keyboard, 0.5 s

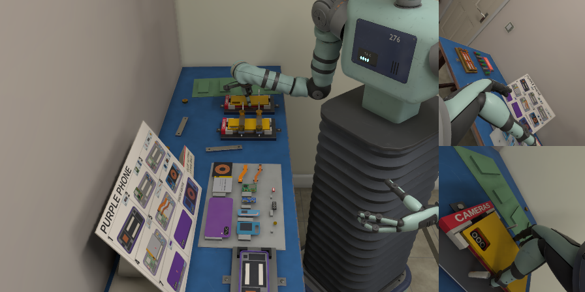R 88 834 1464, 22 98 -1, 7 -1 100, 53, tips 13 -5 104, 13 83 105, 6 38 53. L 291 580 588, -69 -6 72, 71 -29 65, 81, tips 13 10 103, 18 -89 104, 3 -89 105. Base. Camera 1688, -3 59 81, 100 5 0

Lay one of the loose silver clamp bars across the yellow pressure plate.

R> d1 r31 z6 thumb 0 -4 -1 index 0 4 -1 middle 0 -1 9
